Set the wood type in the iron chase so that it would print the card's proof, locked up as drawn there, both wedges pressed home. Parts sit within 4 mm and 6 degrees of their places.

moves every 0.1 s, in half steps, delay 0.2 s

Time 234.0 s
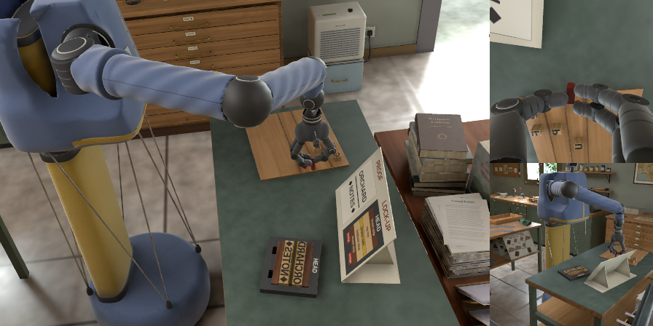C540 R532802598501600505400501499007t500484658i515513660m485513660e484675509

R455496396504506500500
R455498394502506500500
R457498394502506500500e410506415
R455498394504506500500e404506419
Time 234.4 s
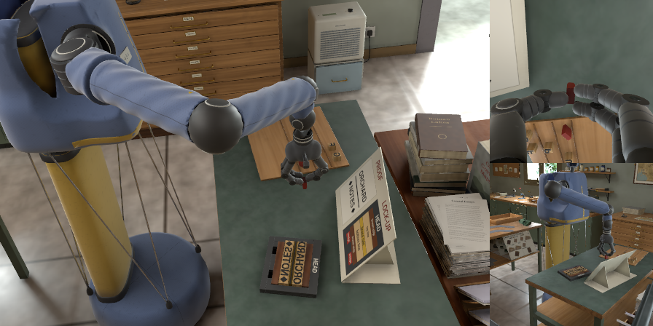C540 R523802575502600508400502503007t500484658i515513660m485513660e466676488

R457496396504506502500e402508425
R455498394502506502500e401512431
R455498394502506500500e397516435
R457494394504506500500e393512439
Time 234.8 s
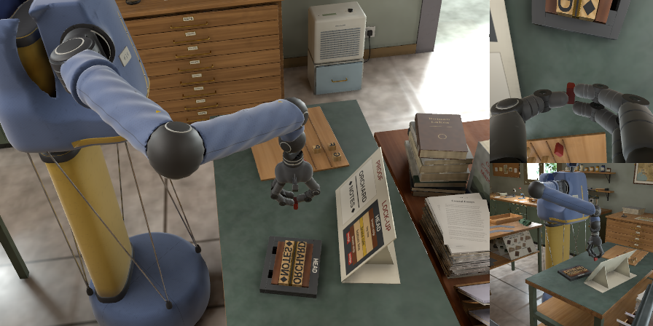C540 R515802551502599510400501508007t500484658i515513660m485513660e445678472

R455500394504506500500e392518447
R457498394502506500500e396516453
R455496392502506500500
R457498396504506500500
